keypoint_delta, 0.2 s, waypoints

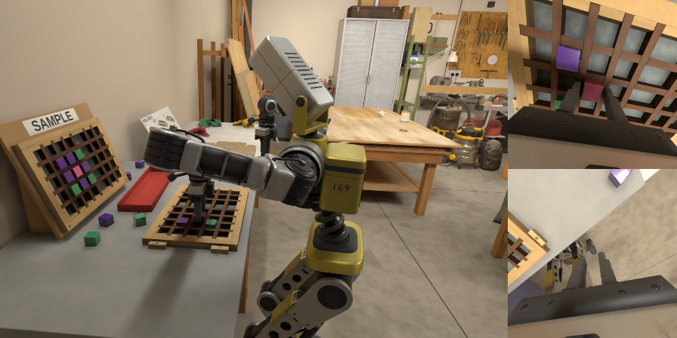R 62 405 1282, 1 100 -1, 48 0 88, 23. L -158 498 910, 0 100 -1, 7 1 100, 43. Base. Camera 536, 1 35 94, 100 -3 0

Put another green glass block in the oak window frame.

L500497500 B500500500
